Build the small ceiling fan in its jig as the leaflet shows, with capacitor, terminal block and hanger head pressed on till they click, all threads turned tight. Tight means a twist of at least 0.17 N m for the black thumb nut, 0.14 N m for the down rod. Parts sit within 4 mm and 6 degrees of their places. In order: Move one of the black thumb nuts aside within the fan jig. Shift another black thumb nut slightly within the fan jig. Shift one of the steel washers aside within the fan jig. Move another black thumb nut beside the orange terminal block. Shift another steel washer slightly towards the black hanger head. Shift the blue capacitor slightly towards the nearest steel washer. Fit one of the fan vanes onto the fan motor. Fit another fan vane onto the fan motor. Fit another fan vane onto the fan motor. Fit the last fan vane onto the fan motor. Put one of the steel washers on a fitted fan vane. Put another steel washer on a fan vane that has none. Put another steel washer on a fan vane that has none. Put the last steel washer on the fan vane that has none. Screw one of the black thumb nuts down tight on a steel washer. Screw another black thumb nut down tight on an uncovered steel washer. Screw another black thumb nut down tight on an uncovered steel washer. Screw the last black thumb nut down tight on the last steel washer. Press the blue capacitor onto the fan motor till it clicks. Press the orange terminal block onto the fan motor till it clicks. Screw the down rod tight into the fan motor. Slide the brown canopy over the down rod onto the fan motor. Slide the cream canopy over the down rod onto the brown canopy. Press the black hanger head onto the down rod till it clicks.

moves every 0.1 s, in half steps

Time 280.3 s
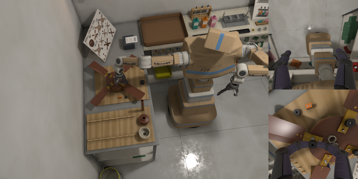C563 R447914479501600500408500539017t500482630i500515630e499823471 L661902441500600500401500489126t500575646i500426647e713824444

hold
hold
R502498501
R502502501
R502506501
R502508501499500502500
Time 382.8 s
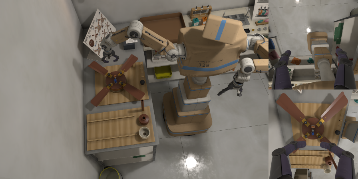C563 R431859497500600500599500510035t500474630i500525630e486761489 L644850417500600500401500489126t500575646i500426647e696773421

hold
hold
hold
hold
hold
R515496486500484500500
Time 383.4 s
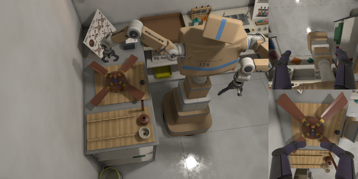C563 R431859497500600500599500511035t500474630i500525630e486760489 L644849417500600500401500489126t500575646i500426647e696772421

R532496467500466500500
R553498443500446500500
R566500425500430500500
R575502414500418500500
R579504410498412499500
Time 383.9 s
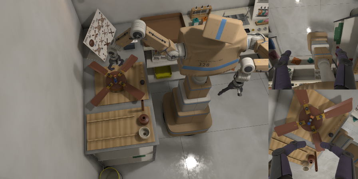C563 R445859480499600501580500560035t500474630i500525630e492750478 L644849417500600500401500489126t500575646i500426647e696772421

R582506407498410499500
R582508407498410499500
R584510406498410499500
R584512406498410499500
R582516407498410499500e514498451
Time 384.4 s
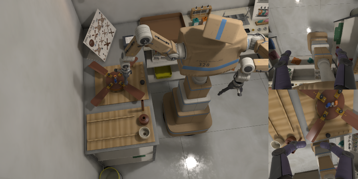C563 R467863454499600501508499600035t500474630i500525630e499744462 L644849417500600500401500489126t500575646i500426647e696772421

R579522410500412497500e496508478
R579530410500412497500e474524493
R578538411498414499500e457542492
R570548420497424500500e447560475
R558554434497438500500e456564453
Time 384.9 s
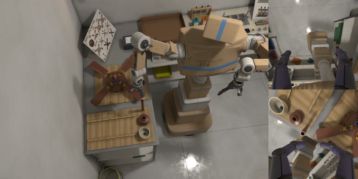C563 R486873430500600501435499576035t500474630i500525630e492752456 L644849417500600500401500489126t500575646i500426647e696772421

R540550458498460499500
R519538482498482499500
R507518498497494500500
hold
hold
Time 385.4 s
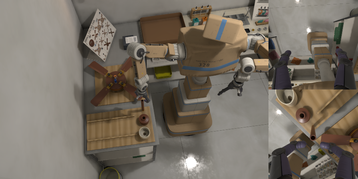C563 R491882424500600500421500562035t500474630i500525630e488761449 L644849417500600500401500489126t500575646i500426647e696772421

R502496501
R502498501
R500506500
R498516499
R500524500
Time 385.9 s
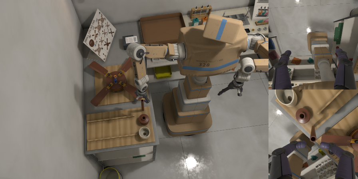C563 R491884424500600500421500562035t500474630i500525630e487763448 L644849417500600500401500489126t500575646i500426647e696772421

R502530501
R502530501
R502530501
R503522503
R502512504
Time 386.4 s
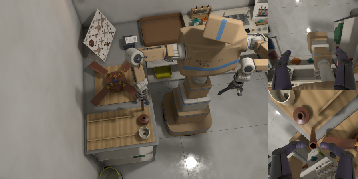C563 R491892424500600500421500562035t500474630i500525630e483771446 L644849417500600500401500489126t500575646i500426647e696772421

hold
R502498501
hold
hold
Rt500506500i500496500
hold
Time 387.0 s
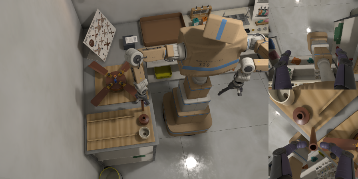C563 R491893423500600500422500562030t500477630i500524630e483772445 L644849417500600500401500489126t500575646i500426647e696772421

Ri500495500
Rt500502500i500496500
Ri500496500
Rt500502500i500496500
Rt500503500i500496500
Rt500503500i500496500
Rt500499500i500499500
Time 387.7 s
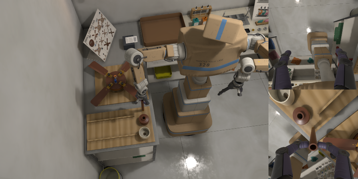C563 R491893423500600500422500562019t500481630i500517631e483772446 L644849417500600500401500489126t500575646i500426647e696772421

Rt500502498i500494497
Rt500507496i500488494
Rt500510495i500485492
hold
Rt500510495i500485492
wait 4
R503490503
R503480503
R502466501
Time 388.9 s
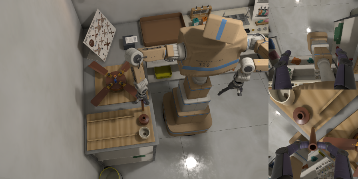C563 R491892423500600500422500562016t500483629i500515630e483770446 L644849417500600500401500489126t500575646i500426647e696772421

R500454503
R495440512
R487430521
R471428539
R455434554e529444555
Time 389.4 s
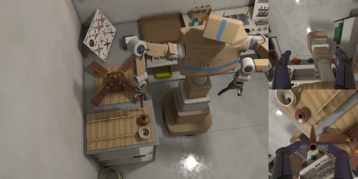C563 R488876427500600500422500562016t500483629i500515630e489756455 L644849417500600500401500489126t500575646i500426647e696772421

R441444568e519460567
R434454578e508478576
R430466583
R430472583
R428476586
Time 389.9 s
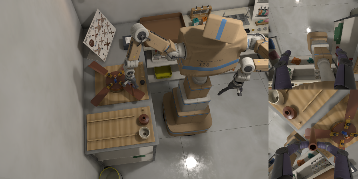C563 R470866448500600499422501562016t500483629i500515630e493749473 L644849417500600500401500489126t500575646i500426647e696772421

R431480585
R427484587
R427486587e489512512
R425490589
R428492586
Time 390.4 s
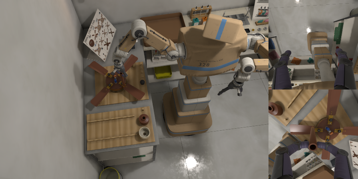C563 R450863470500600499422501562016t500483629i500515630e491751480 L644849417500600500401500489126t500575646i500426647e696772421

R428494586
R432496584
R444500570
R458502551
R477504530
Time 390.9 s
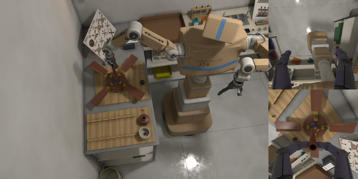C563 R433863490501600499421501562016t500483629i500515630e485760485 L644849417500600500401500489126t500575646i500426647e696772421

R491504513
R499502504
R502502504
hold
hold
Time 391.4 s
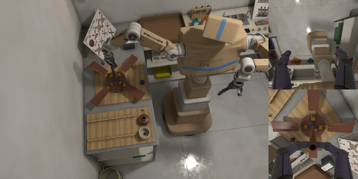C563 R431865491500600500422500562016t500483629i500515630e484762486 L644849417500600500401500489126t500575646i500426647e696772421

hold
hold
R502498501
hold
R500500503
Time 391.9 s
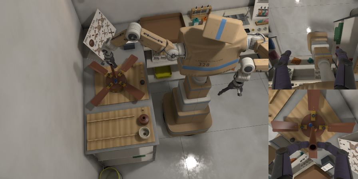C563 R431865491500600500422500562016t500483629i500515630e484763486 L644849417500600500401500489126t500575646i500426647e696772421

R499500504
hold
hold
hold
hold
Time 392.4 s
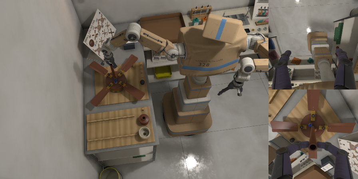C563 R431866492500600500422500562016t500483629i500515630e483763486 L644849417500600500401500489126t500575646i500426647e696772421

R503498503
hold
R503498503
R503500503
R503504503
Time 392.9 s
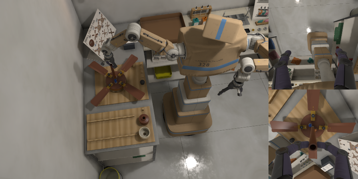C563 R431866492500600500422500562016t500483629i500515630e483763486 L644849417500600500401500489126t500575646i500426647e696772421

R503506503
R503508503
R503508503
R502508501
R503506500
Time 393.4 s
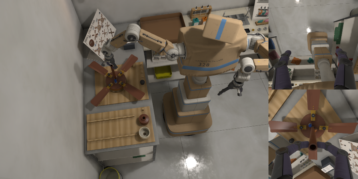C563 R431870492500600500422500562016t500483629i500515630e482765486 L644849417500600500401500489126t500575646i500426647e696772421

R504506501
R504506501
R504508501
R503508503
R503504503
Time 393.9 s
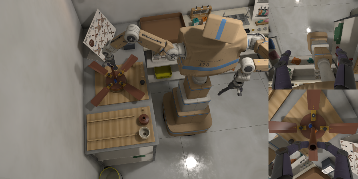C563 R431873491500600500422500562016t500483629i500515630e481767486 L644849417500600500401500489126t500575646i500426647e696772421

hold
R502496501
hold
hold
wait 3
R502496501500516500500
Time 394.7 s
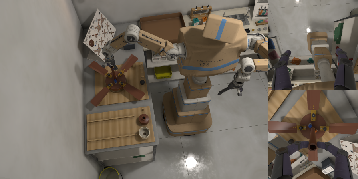C563 R431873491500600500422500563016t500483629i500515630e481767486 L644849417500600500401500489126t500575646i500426647e696772421

R502496501500536500500
R503496503500556500500
R503496503500574500500
R503496503500596500500
R503496503500610500500
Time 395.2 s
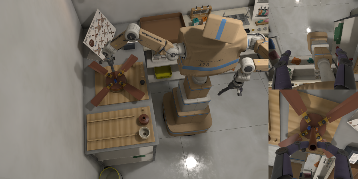C563 R432873491500600500479500598016t500483629i500515630e481768490 L644849417500600500401500489126t500575646i500426647e696772421

R503496503500618500500
R503496500500618500500
R503496500500618500500e499522528
R503496500499616502500
R503496500500618500500
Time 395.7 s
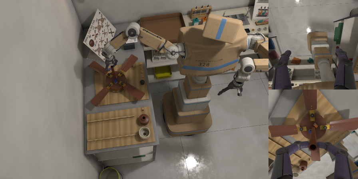C563 R432873491500600500578500563016t500483630i500515630e482772497 L644849417500600500401500489126t500575646i500426647e696772421

R503496500500620500500
R501496498500616500500
R500496500500618500500
R500496500500618500500
R500496500500618500500
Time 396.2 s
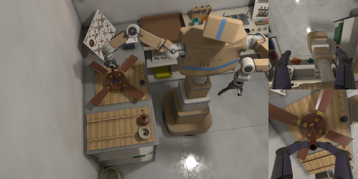C563 R432873491500600500591500460016t500483630i500515630e482778502 L644849417500600500401500489126t500575646i500426647e696772421

R500496500500620500500
R500496500500618500500
R500496500500618500500
R500496500500620500500e496516499
R500496500500618500500e495506493
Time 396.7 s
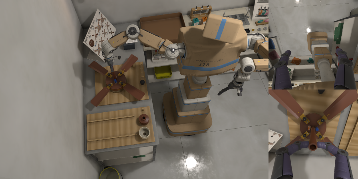C563 R432873491500600500504500400016t500483630i500515630e481784505 L644849417500600500401500489126t500575646i500426647e696772421

R499496502500616500500e498502496
R500496503500618500500e497502495
R500496503502616501500e497500495
R500496503502618501500e497496492
R500496503500618500500e498502496
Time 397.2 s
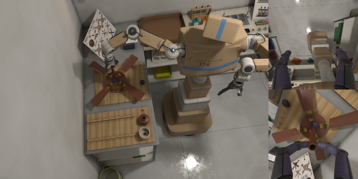C563 R431873491500600501413500450016t500483630i500515630e481784504 L644849417500600500401500489126t500575646i500426647e696772421

R500496503499618502500e497504497
R502496504499616502500e498502499
R503496503500616500500
R503496503500610500500e497508497
R503496503500584500500
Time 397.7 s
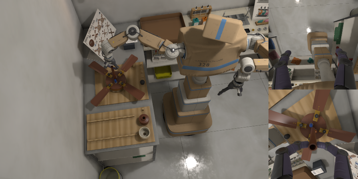C563 R431873491500600500413500549016t500483630i500515630e481786505 L644849417500600500401500489126t500575646i500426647e696772421

R503496503500554500500
R502496501500526500500
hold
hold
R502498501t500507497i500488493
R502498501499496502500t500502499i500496498
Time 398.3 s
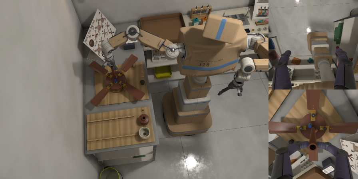C563 R431873491500600500422500563016t500482630i500515630e481787505 L644849417500600500401500489126t500575646i500426647e696772421

R503498503499488502500t500499500i500501500
R503498503500474500500t500497500i500503500
R503498503500452500500t500495500i500505500
R503498503500428500500t500493500i500509500
R503496503500406500500t500496500i500507500
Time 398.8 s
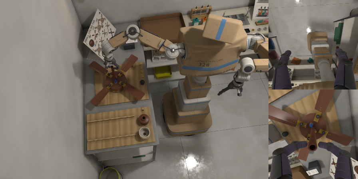C563 R431873491500600500403500524030t500475630i500522630e481785505 L644849417500600500401500489126t500575646i500426647e696772421

R504496501500392500500i500504500
R504496501500384500500
R503496503500382500500t500501500
R503498503500380500500e500468476
R503498503500380500500
